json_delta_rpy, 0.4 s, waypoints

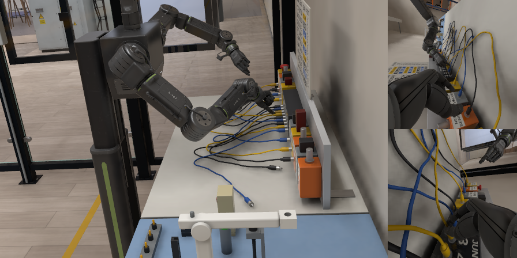R 548 105 64, 64 2 -77, 0 100 3, 0, tips 13 30 105, 18 42 105, 6 38 53, -8 36 47, -18 35 43. L 455 421 143, 64 -3 -77, 0 100 -3, 19, tips 13 -18 105, 13 -62 106, 5 -36 62, -8 -34 56, -18 -32 50. Base. Camera 486 -1642 721, -14 92 -38, 99 11 -10

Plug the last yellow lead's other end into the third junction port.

{"right": {"position": {"x": -12.2, "y": -6.8, "z": 10.4}, "rotation": {"roll": 0.0, "pitch": -0.1, "yaw": 0.2}, "grip": 0.23, "thumb": {"thumb_x": 0.1, "thumb_y": -13.5, "thumb_z": -0.5}, "index": {"index_x": -5.5, "index_y": 21.2, "index_z": 0.3}, "middle": {"middle_x": -1.0, "middle_y": -1.3, "middle_z": 8.7}, "ring": {"ring_x": 0.1, "ring_y": -1.4, "ring_z": 5.5}, "little": {"little_x": 0.0, "little_y": -1.5, "little_z": 3.6}}, "left": {"position": {"x": 0.0, "y": -0.2, "z": 0.0}, "rotation": {"roll": 0.1, "pitch": 0.0, "yaw": 0.5}, "grip": 0.23, "thumb": {"thumb_x": 0.0, "thumb_y": -0.3, "thumb_z": 0.0}, "index": {"index_x": -0.3, "index_y": 0.2, "index_z": 0.0}, "middle": {"middle_x": -0.3, "middle_y": -0.4, "middle_z": -0.4}, "ring": {"ring_x": -0.1, "ring_y": 0.0, "ring_z": -0.9}, "little": {"little_x": 0.5, "little_y": -0.1, "little_z": -1.1}}, "base": {"forward": 0.1, "left": 0.1, "turn_left": 0.0}}
